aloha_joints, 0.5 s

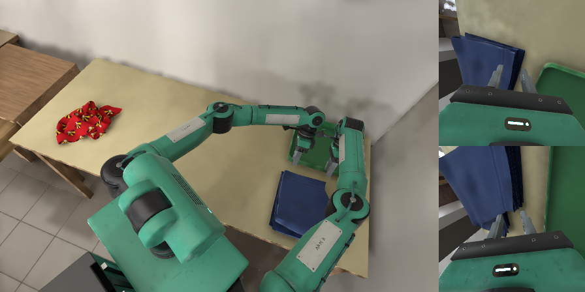R joints 89 5 -101 31 -81 111 91, 726 -167 111, -43 -21 -88, 80 37 -48, 40. L joints 83 2 -86 46 108 -98 -20, 667 -37 108, -42 -20 -88, 80 38 -47, 40. Torso joints 594. Base. Camera 40 -150 1006, 41 37 -84, 71 -71 4
[1.456, 0.041, -1.493, 0.806, 1.891, -1.710, -0.341, 0.36, 1.546, 0.091, -1.765, 0.549, -1.415, 1.941, 1.583, 0.36, 0.594, 0.000, 0.000, 0.000]

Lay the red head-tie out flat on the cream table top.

[1.519, 0.143, -1.527, 1.024, 1.881, -1.655, -0.158, 0.45, 1.606, 0.238, -1.722, 0.837, -1.399, 1.872, 1.648, 0.45, 0.594, 0.000, 0.000, 0.000]
